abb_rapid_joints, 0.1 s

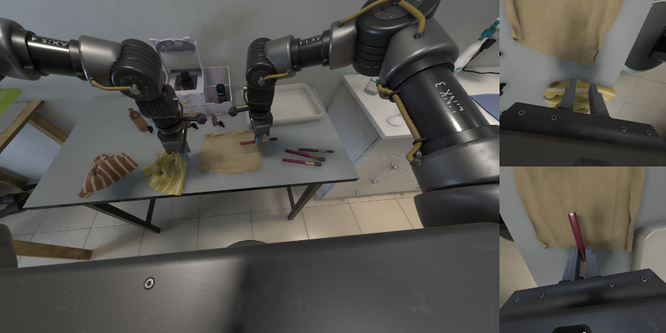R joints 103 6 -116 88 -66 14 74, 544 -75 69, 0 0 -100, 99 13 0, 12. L joints 109 24 -115 114 -68 9 88, 477 180 98, 1 1 -100, -100 -1 -1, 24. Torso joints 627. Base. Head -5 58. Camera 119 -6 558, 53 -5 -85, -9 -100 0
T_ROB_R: MoveAbsJ [103.3,6.3,-115.7,87.8,-66.3,14.2,73.9], vmax, fine, tool0;
T_ROB_R: g_MoveTo 11.6;
T_ROB_L: MoveAbsJ [109.0,24.4,-115.1,114.3,-68.0,8.6,88.2], vmax, fine, tool0;
T_ROB_L: g_MoveTo 23.6;
Set_torso [626.9];
Set_base [0.0,0.0,0.0];
Set_head [-5.1,57.9];

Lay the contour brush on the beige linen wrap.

T_ROB_R: MoveAbsJ [101.4,-2.2,-115.6,77.4,-66.9,16.3,75.4], vmax, fine, tool0;
T_ROB_R: g_MoveTo 7.3;
T_ROB_L: MoveAbsJ [109.1,24.5,-115.0,114.3,-68.0,8.7,88.2], vmax, fine, tool0;
Set_torso [625.6];
Set_head [-5.2,57.9];
